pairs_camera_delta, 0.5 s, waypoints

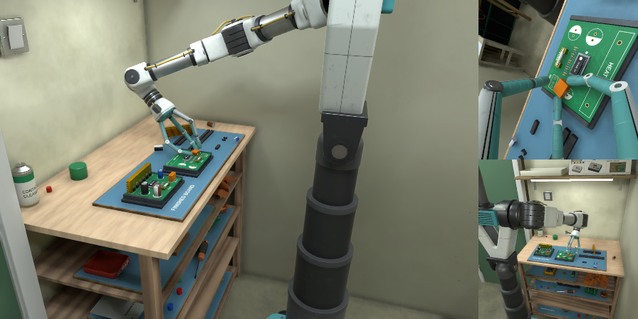R -150 -35 1296, 63 77 3, -65 51 56, 31, tips 0 -22 200, 19 11 199, -19 10 199. Base. Camera 567, 3 -91 -42

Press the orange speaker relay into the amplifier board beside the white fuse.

position x=+1 y=+3 z=+1 rotation rx=-0.2 ry=-0.7 rz=+0.0 grip=-6 thumb thumb_x=+0 thumb_y=+10 thumb_z=+0 index index_x=+0 index_y=+0 index_z=+0 middle middle_x=+0 middle_y=+1 middle_z=+0 | base forward=+0 left=+0 turn_left=+0.0
